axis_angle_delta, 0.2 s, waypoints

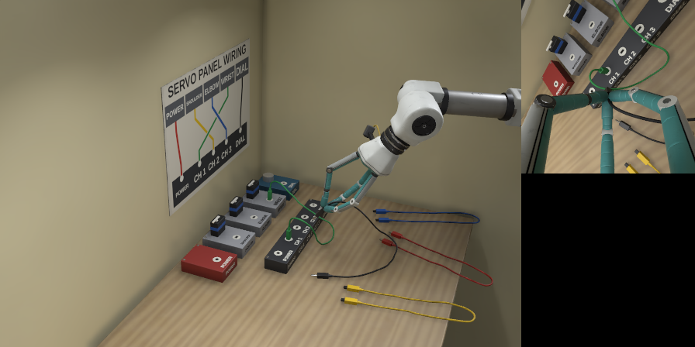R 543 -472 899, 59 -2 -80, -80 5 -59, 1, tips 0 -7 199, 6 4 199, -6 2 199. Base. Camera 435 725 1587, 19 -87 -46, -98 -22 1

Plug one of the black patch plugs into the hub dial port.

position: 1.8 -6.0 1.8; rotation: 0.09 0.97 -0.21 11.9; gripper: 0.0; thumb: 0.0 1.3 -0.5; index: -1.0 -1.0 -0.5; middle: 1.0 -0.8 -0.5
base: 0.0 0.0 0.0
